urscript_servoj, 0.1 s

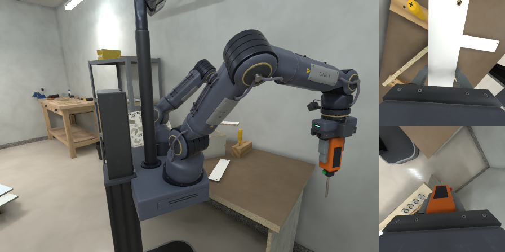R joints 74 24 66 89 -45 76 101, 422 -457 341, 7 -5 -100, 97 -22 8, 42. L joints -34 57 -79 85 42 69 92, 516 308 265, 0 0 -100, -71 -70 0, 65. Torso joints 582. Base. Camera -194 -764 597, 40 87 -27, 91 -42 -1
servoj([1.2921, 0.4106, 1.1592, 1.5583, -0.7835, 1.3226, 1.7612]) # right
rq_move(158) # right
servoj([-0.5938, 1.0015, -1.3752, 1.4832, 0.7315, 1.2109, 1.6099]) # left
rq_move(104) # left
set_torso([0.582])
set_base([0.000, 0.000, 0.0000])

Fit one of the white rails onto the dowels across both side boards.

servoj([1.2924, 0.4092, 1.1602, 1.5569, -0.7824, 1.3247, 1.7603]) # right
rq_move(181) # right
servoj([-0.4995, 1.0453, -1.4050, 1.4694, 0.8073, 1.2095, 1.8109]) # left
rq_move(127) # left
